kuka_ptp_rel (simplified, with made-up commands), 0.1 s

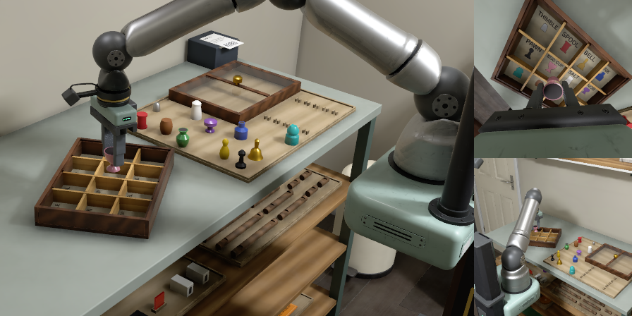R joints -23 56 27 67 -25 63 -19, 561 398 105, 0 0 -100, 94 -35 0, 36. Torso joints 526. Camera -344 1392 834, 46 -75 -47, -83 -56 8

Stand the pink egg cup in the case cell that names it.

PTP_REL {A1 -0.65, A2 0.89, A3 -0.16, A4 -1.04, A5 -0.11, A6 0.11, A7 0.22}
GRIP(25.9)
